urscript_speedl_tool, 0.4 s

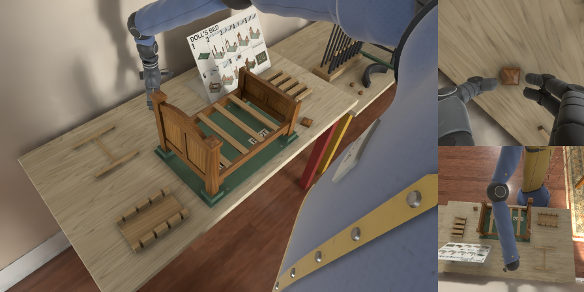R -251 894 996, 0 100 -2, 8 -2 -100, 48, tips 0 -36 159, 15 34 160, -15 34 160. Base. Camera 1694, 2 77 64, 100 -2 0

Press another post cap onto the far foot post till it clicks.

speedl(in_tool([-0.001, -0.002, 0.004, 0.00, 0.00, 0.01]), a=5)
rq_move(175)
set_thumb([0.000, 0.000, 0.000])
set_index([0.000, 0.000, 0.000])
set_middle([0.000, 0.000, 0.000])
set_base([0.000, 0.000, 0.000])
